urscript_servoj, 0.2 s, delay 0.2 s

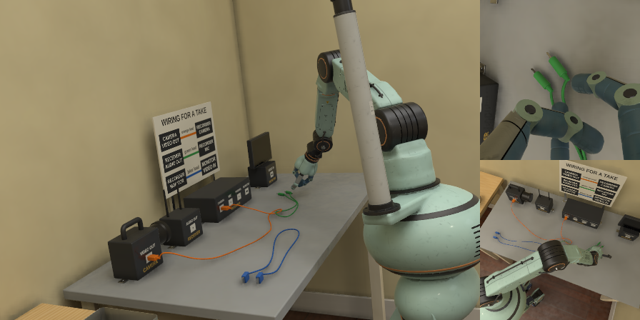R joints 27 50 92 111 22 48, 622 -255 51, 66 0 -75, -75 0 -66, 31, tips 0 28 103, 18 11 146, -18 10 146. Torso joints 280. Base. Camera -786 1227 587, 75 -64 -20, -66 -74 -12
servoj([0.4793, 0.8783, 1.6108, 1.9373, 0.3792, 0.8455])
rq_move(199)
set_thumb([0.000, 0.028, 0.103])
set_index([0.018, 0.011, 0.146])
set_middle([-0.018, 0.010, 0.146])
set_torso([0.280])
set_base([0.000, 0.000, 0.0000])

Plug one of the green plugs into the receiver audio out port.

servoj([0.4266, 0.8771, 1.6274, 2.2714, 0.2934, 0.6703])
rq_move(200)
set_thumb([0.000, 0.028, 0.102])
set_index([0.018, 0.010, 0.146])
